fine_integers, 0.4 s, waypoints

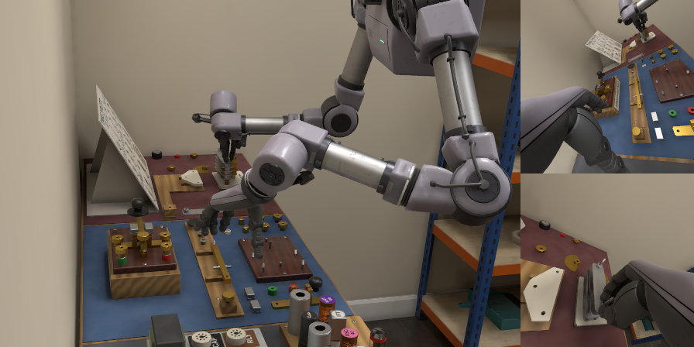R 396 -447 101, -1 -7 -100, -26 -96 7, 6, tips 15 38 123, 21 59 124, 5 58 124, -12 43 56, -28 40 51. L 368 289 188, 3 -4 -100, -64 77 -5, 96, tips 15 12 123, 26 -105 124, 5 -106 125, -16 -106 122, -40 -102 103. Base. Camera 390 1381 721, -5 -94 -34, -100 3 5
39623,-44720,10131,30430,-3986,26,577,1514,3756,12265,2149,5865,12435,500,5802,12373,-1177,4277,5569,-2780,4038,5060,36849,28860,18842,-10634,29368,-772,9600,1502,1200,12308,2592,-10544,12443,500,-10621,12530,-1612,-10634,12168,-3973,-10203,10318,0,0,0

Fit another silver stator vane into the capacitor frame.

39634,-44740,9731,30337,-3981,112,0,1804,5866,11359,2051,4580,11938,500,4761,11860,-1166,4281,5561,-2741,3970,5132,36852,28877,18876,-10634,29367,-774,9600,1501,1198,12309,2592,-10543,12443,500,-10620,12530,-1612,-10634,12168,-3972,-10203,10318,-3,12,0
